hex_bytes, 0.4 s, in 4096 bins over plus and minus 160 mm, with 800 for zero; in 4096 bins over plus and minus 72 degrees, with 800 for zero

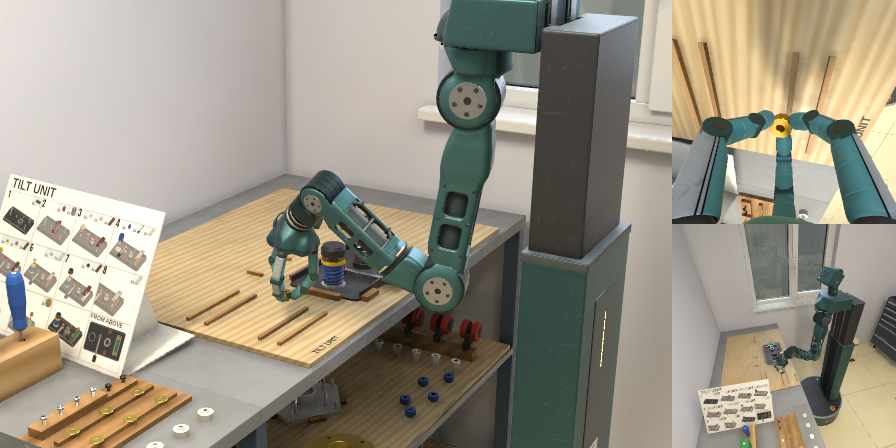R -95 771 1841, -14 99 5, 55 12 -83, 18, tips 0 -21 152, 13 7 151, -14 8 151. Base. Camera 1629, 0 33 95, 100 0 0

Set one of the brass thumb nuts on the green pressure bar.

9A43917E57FA83A8CFE478008677A678E7C077586F7B6786800800800
